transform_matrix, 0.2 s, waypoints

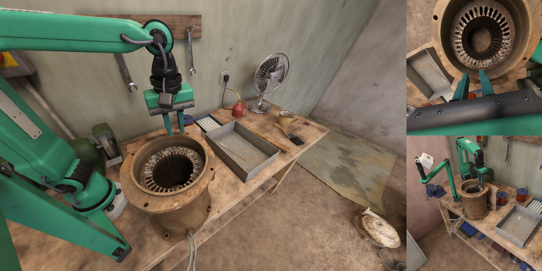R 253 -223 346, 1 -1 -100, -86 51 -1, 24. Camera 48 -471 594, 61 44 -66, 59 -81 0
matrix: -0.514 -0.858 0.011 0.253 -0.858 0.514 -0.010 -0.223 0.003 -0.014 -1.000 0.346; gripper: 0.024

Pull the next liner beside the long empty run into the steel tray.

matrix: -0.551 -0.834 0.000 0.185 -0.834 0.551 0.004 -0.224 -0.004 0.002 -1.000 0.345
